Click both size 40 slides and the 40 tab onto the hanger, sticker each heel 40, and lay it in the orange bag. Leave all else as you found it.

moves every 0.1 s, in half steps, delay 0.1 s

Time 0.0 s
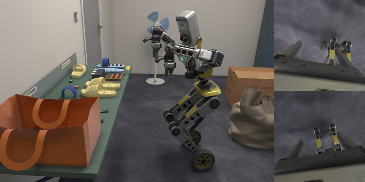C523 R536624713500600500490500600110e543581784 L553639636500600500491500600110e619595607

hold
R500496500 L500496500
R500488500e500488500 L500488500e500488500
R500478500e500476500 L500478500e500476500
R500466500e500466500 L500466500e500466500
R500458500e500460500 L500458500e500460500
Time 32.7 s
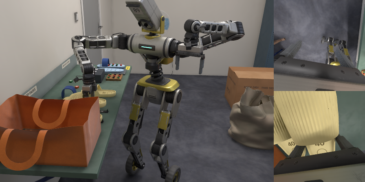C523 R432660582502600498512501599092e406581646 L566593539500600500415500553110e628548574

R504530502
R504526499
R504526499500498500500
R503524500
R501524502
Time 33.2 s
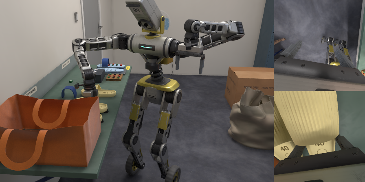C523 R433668582503600498510502600093e407584644 L566593539500600500415500553110e628548574

R501530502
R500538503
R500540503
R501536502
R501522502
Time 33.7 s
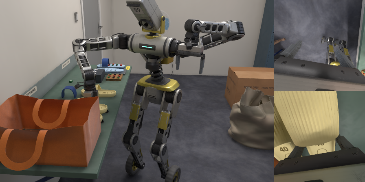C523 R433668582502600498510502599093e407585644 L566593540500600500415500553110e628548574

R503506503
R501492502
R501480502
R501478502e500484497
hold
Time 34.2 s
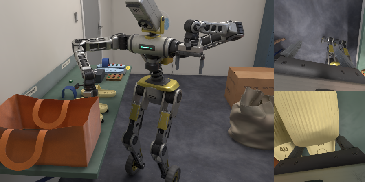C523 R433666582504600499510501600093e407583645 L566593539500600500415500553110e628548574

hold
hold
R499508498
R500520500498500501511
R500516500
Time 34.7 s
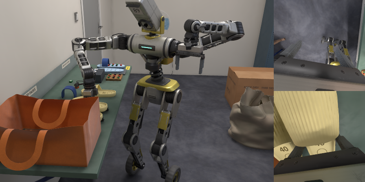C523 R433667582504600499510501600094e407584644 L566593539500600500415500553110e628548574

R500506500
hold
R500496500
R500472500
R500444503500502500500
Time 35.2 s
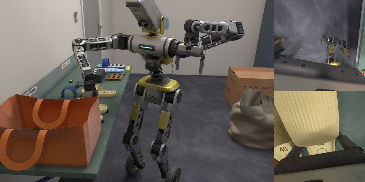C523 R433667582503600499510501600104e407583645 L566593539500600500415500553110e628548574

R494416515500506500500
R483404533500512500460
R468424564500522500460
R457456591502532499460
R448482606502536499473e494498623
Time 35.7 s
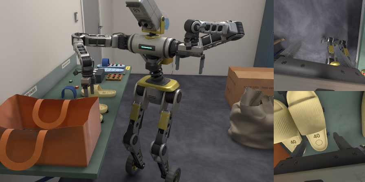C523 R428647592503600498522502598063e403575663 L566593539500600500415500553110e628548574

R446496610503538500500e503506628
R447502610503538500500
R447502610503538500500
R446502610501540502500
R446502610501540502500
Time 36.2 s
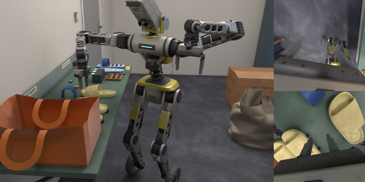C523 R414645622502600498555501583044e409580698 L566593539500600500415500553110e628548574

R445500612503538500500e558530603
R445500612503538500500e564536592
R446502610503538500500
R446502610503538500500
R445500612503538500500
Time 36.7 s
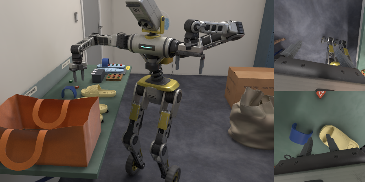C523 R399646652501600498581500558044e426588722 L566593539500600500415500553110e628548574

R447500610501540502500e556516545
R445500609501540502500e551520536
R445500609503538500500e540514526
R445502609503538500500e528504518
R446502610503538500500e523500515
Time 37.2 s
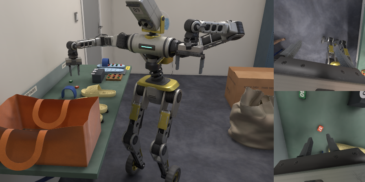C523 R384645682501600499597500525044e438592731 L566593539500600500415500553110e628548574

R448504609501538502500e515504508
R452508601501536502500e504506502
R462520573501526502500
R475528545501516502500
R488520520
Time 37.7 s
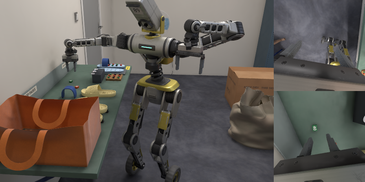C523 R372649707500600499600500495044e440593732 L566593539500600500415500553110e628548574

hold
hold
hold
hold
hold
R499500498
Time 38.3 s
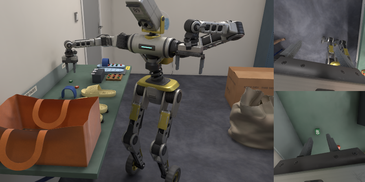C523 R371650708500600500600500493044e440592732 L566593539500600500415500553110e628548574

hold
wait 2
R499500498500518500500
R499500498500540500500
R496500498500560500500e497506497
R496500498500574500500
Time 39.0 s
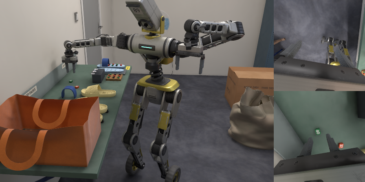C523 R371650708500600500594500467044e439593731 L566593539500600500415500553110e628548574

R496500498500582500500
R496500498500584500500e497508497
R496500498500584500500
R496500498500584500500
R497500500500584500500e497508497
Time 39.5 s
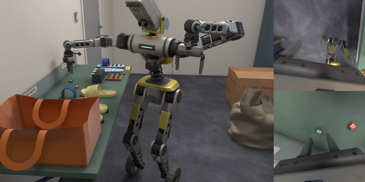C523 R370650708500600500544500410044e438594730 L566593539500600500415500553110e628548574

R497504500500584500500
R497524500500576500500
R496544498500560500500e495512494
R497560500500534500500e498516494
R500566500500512500500e495514494
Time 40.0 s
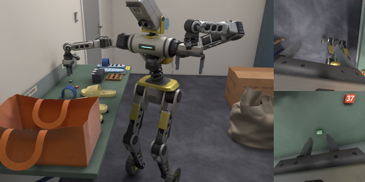C523 R369659707500600500486500401044e437597729 L566593539500600500415500553110e628548574

R500558500e495510494
R499544498e495508494
R500528500
R500514500500500500460
R500504500500500500460
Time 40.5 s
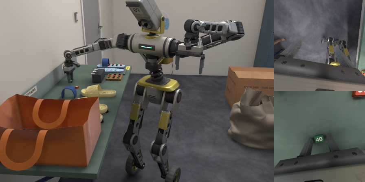C523 R369669707500600500485500401027e436598728 L566593539500600500415500553110e628548574

R500500500500500500473
hold
R500496500
R500472500
R500440500
R502408499e508486509
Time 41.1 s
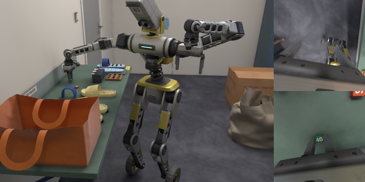C523 R369663707500600500485500401027e437597729 L565593539500600500415500553110e628548574

R502392499e505488506
R500406500e500486503
R500432500e494488500
R500464500
hold
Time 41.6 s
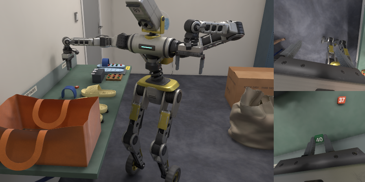C523 R369642707500600500485500401027e437594730 L566593539500600500415500553110e628548574

hold
hold
hold
R502500472500480500500
R507500440500460500500
R509502409500442500500
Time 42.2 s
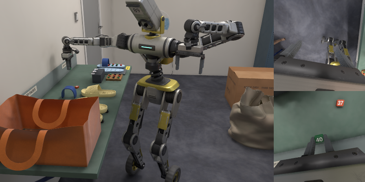C523 R370642701500600500500500400027e436593729 L566593539500600500415500553110e628548574

R512504390500430500500e468492477
R515504381500422500500e459490469
R515502378498418501500e453484463
R515502378497416500500e451480457
R513502376499414498500e445474447
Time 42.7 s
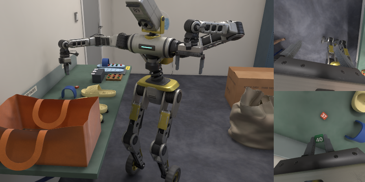C523 R373643669500600500567500426027e425589720 L566593539500600500415500553110e628548574

R515504378500414500500
R515504378500416500500
R513502379497416500500
R513502379497416500500
R515502378500418500500e459468404
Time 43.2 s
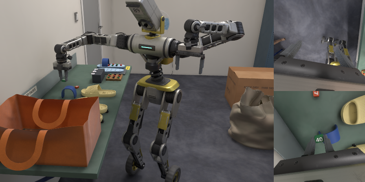C523 R377644636500600500600500497027e410581700 L566593539500600500415500553110e628548574

R513502376500420500500e463468397
R512502378498420501500e471476391
R513504379498420501500e481482390
R515502378498418501500
R515502378500418500500
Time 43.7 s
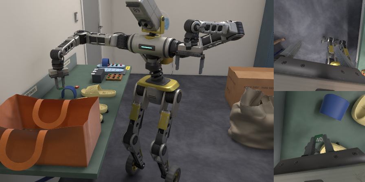C523 R381645603500600500575500566027e403575670 L566593539500600500415500553110e628548574

R515504378500418500500
R513512382498420501500
R512536396498428501500
R510562416500442500500
R504568449500466500500
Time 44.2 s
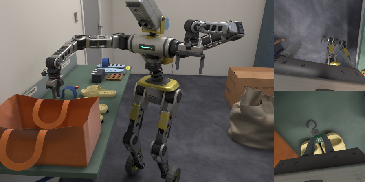C523 R385652574500600501516499599027e408581640 L566593539500600500415500553110e628548574

R499558480498486501500
R499532498
hold
R498500501
hold
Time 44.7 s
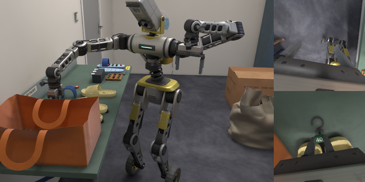C523 R385660571500600500510500599027e410585636 L566593539500600500415500553110e628548574

R500504500
R501518502
R500532503
R498536501
R498532501
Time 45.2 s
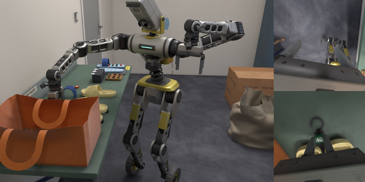C523 R385666571500600500510500599027e411588635 L566593539500600500415500553110e628548574

R500526500
R501524502
R501524502
R501534502502500499500
R501542502
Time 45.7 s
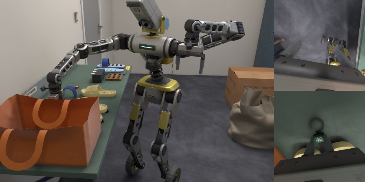C523 R385669571499600499511501599027e412590634 L566593540500600500415500553110e628548574

R501548502
hold
R500546503
R500532503
R500516503502500499500
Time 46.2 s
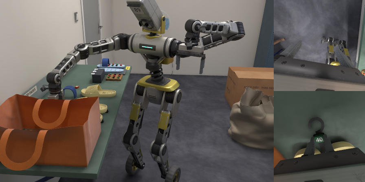C523 R385669571500600500511500599027e412591634 L566593540500600500415500553110e628548574

R501500502
R501486502
R500484500
R500488500
hold
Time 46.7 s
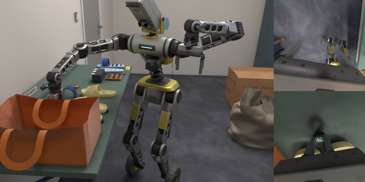C523 R385667571499600500511500599027e411589635 L566593539500600500415500553110e628548574

hold
R501506502
R501514502500500497519
R502512499
R502504499
hold
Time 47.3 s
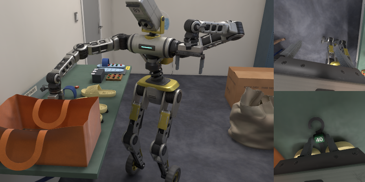C523 R385669571500600500511500599046e412590634 L566593539500600500415500553110e628548574

R500496503
R498472501e496476508
R500442503
R500412516500504500500
R498402538500510500500
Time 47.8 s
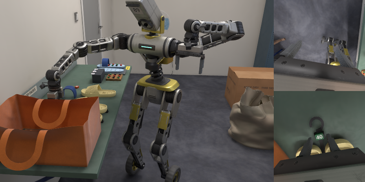C523 R385660572500600500511500599046e409583638 L566593539500600500415500553110e628548574

R497422574500518500500
R498454606500524500500
R496480623500528500500
R496494626500530497500
R496500626500530497500
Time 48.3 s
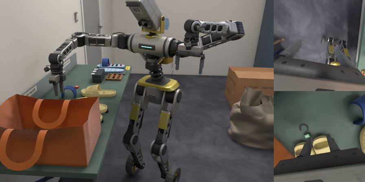C523 R384645597499600499531501595046e403576668 L566593539500600500415500553110e628548574

R496500626502530499500
R496498626502530499500
R496498626502530499500
R498498625500530500500
R498498625500530500500
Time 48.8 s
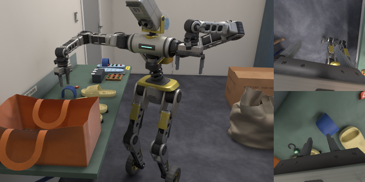C523 R383645631500600499556500583046e410581701 L566593539500600500415500553110e628548574

R496498623502528499500e561536595
R497498618502528499500
R499500595502522499500
R498500569503516500500
R497498534
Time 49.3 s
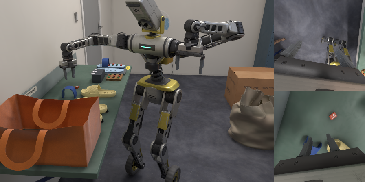C523 R383644660500600499574500567046e425588720 L566593539500600500415500553110e628548574

R499500511
hold
hold
B499500501
B499500510
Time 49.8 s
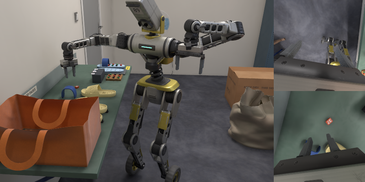C523 R382644663500600500576500566046e425589721 L566593539500600500415500553110e628548574

B500500526
R500498497 B500500544
L502500499 B500500556
R500500497 L503500500 B500500561
B500500560
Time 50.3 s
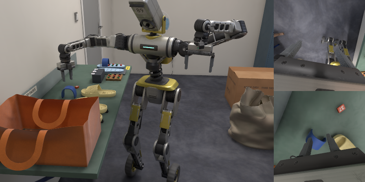C523 R382644638500600500564500577046e415588703 L583593547500600500408500538110e640548591

B500500551
B500500537
B500500518
R499500503 B506500504
L497500499 B520500499
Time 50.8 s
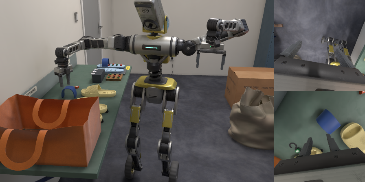C523 R384644621500600500554500584046e409588688 L595593553500600500404500527110e645549603

B536500499
B547500500
B551500500
R500500500500502500500 B548500501
B538500501
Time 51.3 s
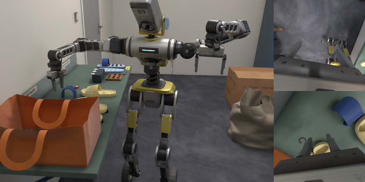C523 R378644598500600500555500584046e403588666 L588593530500600500404500528110e639548580

B522500500
B506500498
R501498506 B498500491
B498500480
B499500468
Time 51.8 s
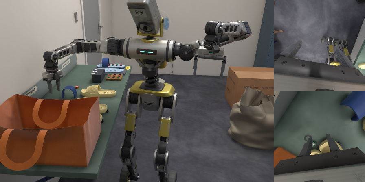C523 R376644598500600500558500582046e403588664 L584593523500600500405500530110e636548572

R500502500 B500500458
L498500501 B500500449
R499500503 B501500441
B501500434
B501500428
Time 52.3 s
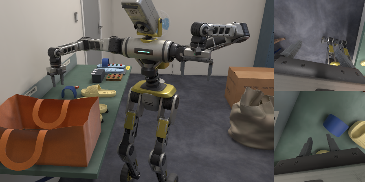C523 R374644628500600500573500569046e414589688 L563593513500600500413500549110e624548550

R501500502 B500500424
B500500422
L499500499 B500500421
L499500499 B500500422
B500500425
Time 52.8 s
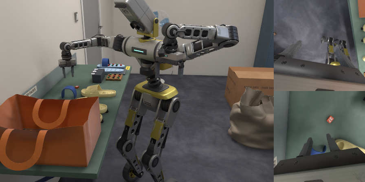C523 R382644671500600500590500545046e438589716 L529593506500600500430500572110e598548524

B500500429
B500500434
B500500441
L502500501 B500500450
R498500499 B500500460
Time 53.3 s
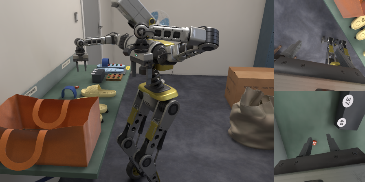C523 R397644700500600500597500524046e459589731 L504593507500600500448500585110e577548511

B500500470
B500500481
R501500498 B500500492
R499500497 L503500499
hold
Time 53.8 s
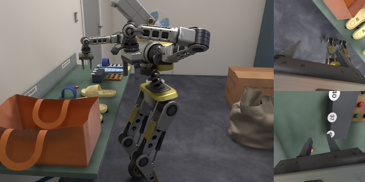C523 R403644710500600500599500516046e470588737 L495593509500600500455500589110e567548506

hold
hold
R508496501501504484521
R517492499501508465500
R523488499503514446500
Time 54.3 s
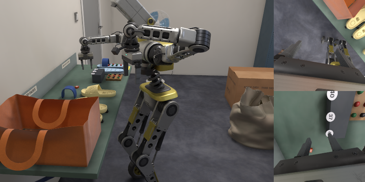C523 R405643710513599500598487513067e465587736 L496593509500600500455500589110e567548506

R530486500504518432500
R532490498504518425500
R530496498505516430500
R522512499505512449500
R513526500503508472500
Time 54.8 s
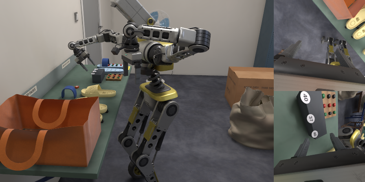C523 R412642710567574498574433498067e443582726 L495593509500600500455500589110e567548506

R506520502500504487500
hold
R500502500
hold
R500500500502504501500
R500498500502520501500
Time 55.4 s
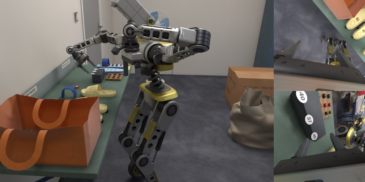C523 R413645710571571497570429497067e441582724 L496593509500600500455500589110e567548506

R499498502499538502500
R499500502499544502500
R499500502500540500500
R500500500500524500500
hold
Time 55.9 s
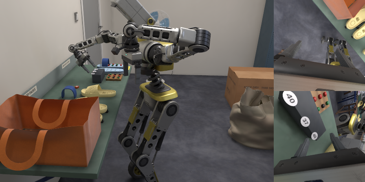C523 R413645710566571475566430474067e445583727 L496593509500600500455500589110e567548506

hold
R500500500500500500500
hold
R508508496500502500500
R515516492
R517518493
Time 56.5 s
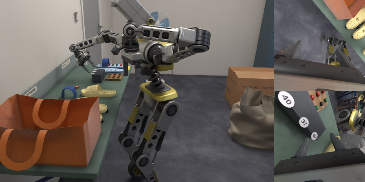C523 R414646709565571473566430473067e447583728 L495593509500600500455500589110e567548506

R513516494
R508510496
R503502499
hold
R500500500498500499460
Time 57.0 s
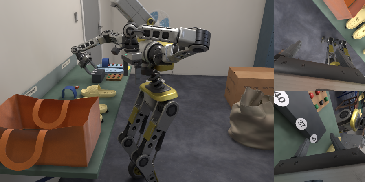C523 R416649708565571473566430473067e448583728 L496593509500600500455500589110e567548506

R500500500498500499460
R503498499500500500460
R501498498500500500473
hold
hold
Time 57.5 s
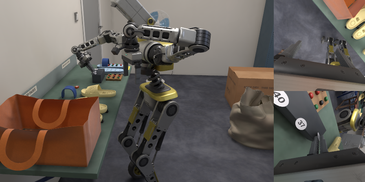C523 R416648708565571473565429473000e447583728 L496593509500600500455500589110e567548506

R500496500
R500474500
R500454500
R500458500
R500472500
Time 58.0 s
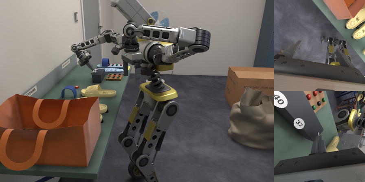C523 R416642708565571473565429473000e450583730 L496593509500600500455500589110e567548506

R500480500
R502484501
R502482501
R500484500
hold
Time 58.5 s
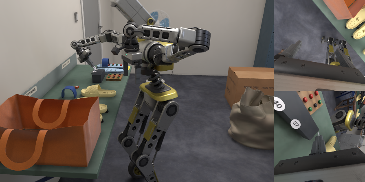C523 R416637708565571473565429473000e451582730 L496593509500600500455500589110e567548506

R498498499
hold
hold
R508502475499482502500
R516504446498462506500
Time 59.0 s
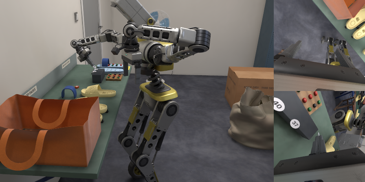C523 R416636708566571473566429474000e450582730 L496593509500600500455500589110e567548506

R521506419497444508500
R525508401497430509500e463506477 Le500498500
R526508391497422509500
R530512381494414511500
R525510384492416510500
